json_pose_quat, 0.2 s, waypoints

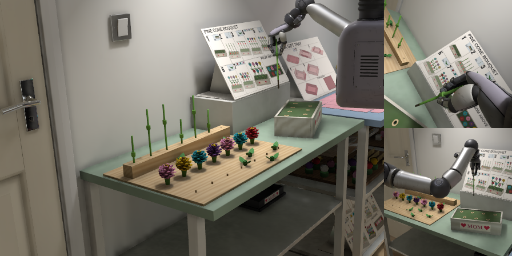R 404 -518 1058, 2 0 -100, 100 -7 2, 6, tips 13 28 104, 20 47 106, 5 45 105, -9 35 50. Base. Camera -15 1337 1311, 37 -89 -27, -93 -38 -5
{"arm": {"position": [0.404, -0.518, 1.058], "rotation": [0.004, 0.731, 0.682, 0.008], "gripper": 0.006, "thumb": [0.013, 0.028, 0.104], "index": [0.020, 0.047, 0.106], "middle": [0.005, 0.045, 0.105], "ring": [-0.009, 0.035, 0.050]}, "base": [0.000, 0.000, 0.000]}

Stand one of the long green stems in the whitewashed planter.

{"arm": {"position": [0.362, -0.620, 1.026], "rotation": [0.005, 0.724, 0.690, 0.005], "gripper": 0.000, "thumb": [0.015, 0.034, 0.102], "index": [0.019, 0.042, 0.104], "middle": [0.005, 0.044, 0.104], "ring": [-0.009, 0.035, 0.051]}}
